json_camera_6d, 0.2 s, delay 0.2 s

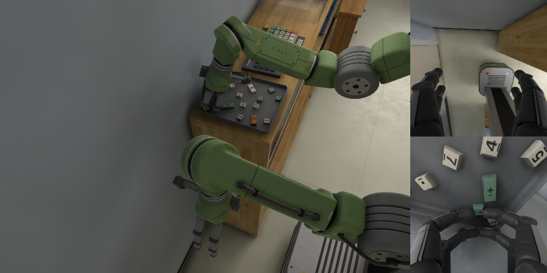R 13 -109 967, -22 54 81, -6 83 -56, 12, tips 18 -13 131, 18 14 131, -18 7 130, -18 -7 130. L 32 183 706, 10 56 82, 43 -77 48, 126, tips 18 74 147, 18 -74 147, -18 -74 147, -18 74 147. Base. Camera 749, -9 -56 -82
{"right": {"position": [0.013, -0.109, 0.967], "rotation": [0.974, 0.171, 0.149, -0.059, 0.826, -0.561], "gripper": 0.012, "thumb": [0.018, -0.013, 0.131], "index": [0.018, 0.014, 0.131], "middle": [-0.018, 0.007, 0.130], "ring": [-0.018, -0.007, 0.130]}, "left": {"position": [0.032, 0.183, 0.706], "rotation": [-0.900, -0.303, 0.313, 0.425, -0.769, 0.478], "gripper": 0.126, "thumb": [0.018, 0.074, 0.147], "index": [0.018, -0.074, 0.147], "middle": [-0.018, -0.074, 0.147], "ring": [-0.018, 0.074, 0.147]}, "base": [0.000, 0.000, 0.000]}

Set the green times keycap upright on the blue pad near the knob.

{"right": {"position": [0.012, -0.110, 0.965], "rotation": [0.974, 0.171, 0.149, -0.059, 0.826, -0.561], "gripper": 0.000, "thumb": [0.018, -0.010, 0.129], "index": [0.018, 0.009, 0.128], "middle": [-0.018, 0.005, 0.129], "ring": [-0.018, -0.005, 0.129]}, "left": {"position": [0.032, 0.183, 0.706], "rotation": [-0.900, -0.304, 0.312, 0.425, -0.769, 0.478], "gripper": 0.126, "thumb": [0.018, 0.074, 0.147], "index": [0.018, -0.074, 0.147], "middle": [-0.018, -0.074, 0.147], "ring": [-0.018, 0.074, 0.147]}, "base": [0.000, 0.000, 0.000]}
